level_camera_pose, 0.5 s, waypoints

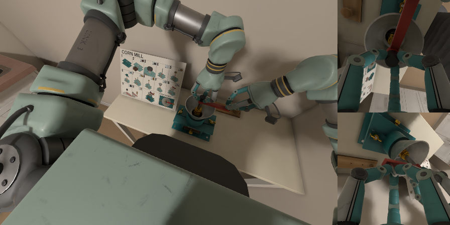R 253 383 272, -49 85 19, -79 -53 32, 5, tips 0 -12 144, 9 6 146, -8 5 145. L 148 383 313, 1 100 0, 42 0 -91, 20, tips 0 15 145, 17 -11 146, -17 -7 145. Base. Camera 639, 0 85 53, 100 0 0
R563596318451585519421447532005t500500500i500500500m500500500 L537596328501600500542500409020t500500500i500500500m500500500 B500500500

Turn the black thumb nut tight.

R563596318451585520421447532007t501506498i477492484m521489484 L537595328500600500509500400005t499489494i485517490m524499489
